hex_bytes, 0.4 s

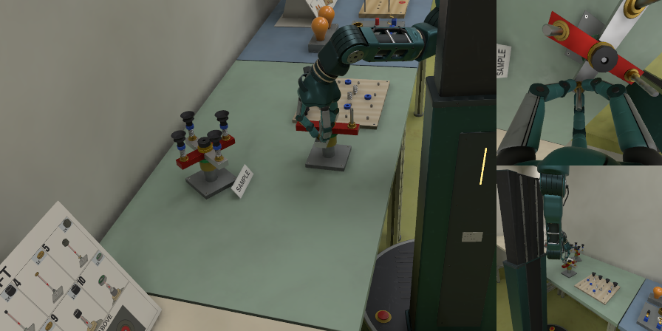R 86 758 1142, 0 100 0, 94 0 -33, 13, tips 0 -14 152, 12 7 152, -14 8 152. Base. Camera 877, -7 59 81, 99 12 0

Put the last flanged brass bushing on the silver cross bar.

7FA80574F7FF7FE84ADAD8007B58088448308087BE82C80B800800800
